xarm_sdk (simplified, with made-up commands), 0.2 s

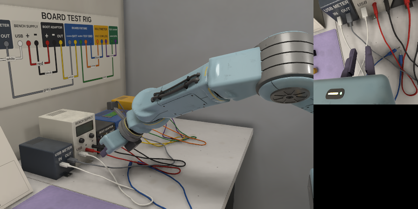R 706 206 85, 71 -4 -71, -6 -100 0, 22. Base. Camera 279 797 393, 42 -88 -24, -90 -43 0
arm.set_servo_cartesian([706.4, 206.2, 85.0, -179.8, -45.0, -3.6])
arm.set_gripper_position(257)
base.move(0.0, 0.0, 0.0)

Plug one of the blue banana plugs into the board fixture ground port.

arm.set_servo_cartesian([669.3, 177.7, 83.1, -180.2, -44.5, -5.9])
base.move(0.0, 0.2, 0.0)
